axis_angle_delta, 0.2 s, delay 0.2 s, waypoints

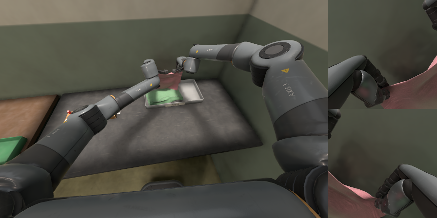R 818 -160 981, 42 4 -91, 91 7 42, 0, tips 17 31 123, 23 46 124, 6 45 124, -13 47 121. L 802 24 982, 41 4 -91, -91 -6 -41, 0, tips 17 -31 123, 23 -47 124, 6 -47 125, -13 -48 121. Base. Camera 125 -6 1445, 60 -5 -80, -8 -100 0

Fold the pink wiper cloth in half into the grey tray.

right position: -0.7 -0.7 -4.2; rotation: -0.12 0.99 -0.03 3.6; thumb: 0.1 1.2 -0.4; index: -0.1 -0.7 -0.3; middle: 0.0 -0.3 -0.1; ring: 0.0 0.1 0.0
left position: -0.9 -0.8 -4.3; rotation: -0.09 -0.97 -0.24 1.6; thumb: 0.1 -1.2 -0.3; index: -0.1 0.6 -0.3; middle: 0.0 0.3 -0.2; ring: -0.1 -0.1 0.0
base: 0.0 0.0 0.0
